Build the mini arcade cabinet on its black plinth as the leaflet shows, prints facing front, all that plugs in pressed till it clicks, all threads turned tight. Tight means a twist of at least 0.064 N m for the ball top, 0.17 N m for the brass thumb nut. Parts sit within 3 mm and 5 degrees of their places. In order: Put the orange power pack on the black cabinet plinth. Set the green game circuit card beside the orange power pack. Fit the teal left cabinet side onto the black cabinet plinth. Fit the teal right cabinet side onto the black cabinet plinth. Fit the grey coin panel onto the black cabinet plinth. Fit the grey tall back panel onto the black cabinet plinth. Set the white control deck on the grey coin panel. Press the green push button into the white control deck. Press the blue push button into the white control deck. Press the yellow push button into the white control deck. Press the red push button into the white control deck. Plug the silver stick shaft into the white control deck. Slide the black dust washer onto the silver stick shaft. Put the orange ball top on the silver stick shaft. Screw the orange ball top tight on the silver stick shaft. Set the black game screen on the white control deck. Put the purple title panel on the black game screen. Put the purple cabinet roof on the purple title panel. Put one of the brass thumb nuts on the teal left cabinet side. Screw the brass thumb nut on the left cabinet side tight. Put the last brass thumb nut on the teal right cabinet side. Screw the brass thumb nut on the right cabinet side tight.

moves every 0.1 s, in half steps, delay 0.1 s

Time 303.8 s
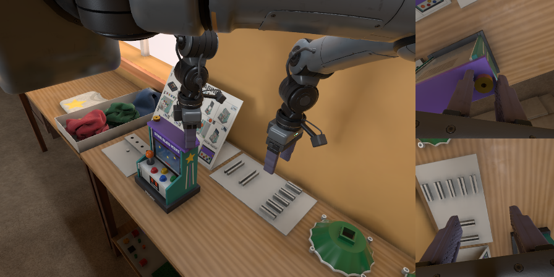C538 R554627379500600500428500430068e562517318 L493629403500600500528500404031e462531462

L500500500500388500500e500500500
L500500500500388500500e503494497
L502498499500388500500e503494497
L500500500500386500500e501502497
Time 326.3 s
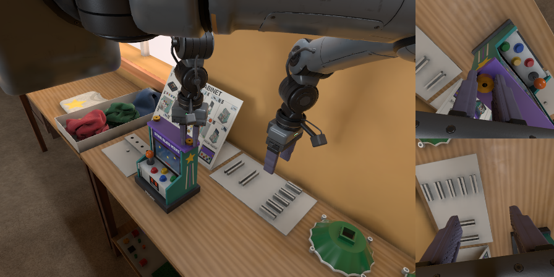C538 R554627380500600500428500430068e562517318 L493630403500600500401500512024e467517457

L500502500500562500500
L500502500500522500500
hold
hold
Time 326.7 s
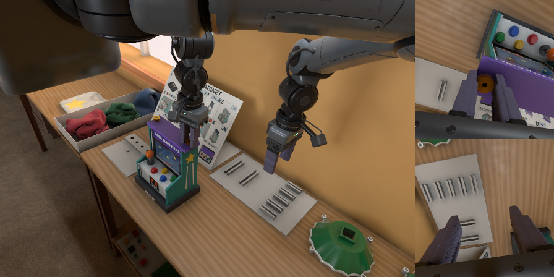C538 R554627380500600500428500430068e562517318 L493630403500600500419500559024e467518457

L500500500500500500500
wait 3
L500500500500492500510
L500500500500478500507
L500500500500442500500
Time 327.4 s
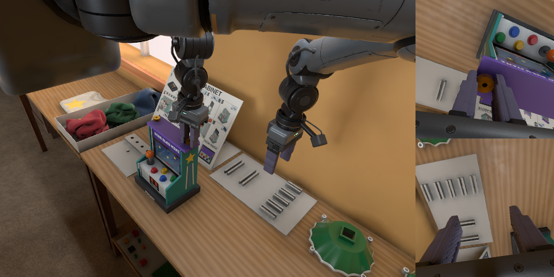C538 R554627380500600500428500430068e562517318 L493630403500600500417500555024e467518457

L500500500500406500500
L500500500500390500500
L500502500500388500500
L500502500500388500500
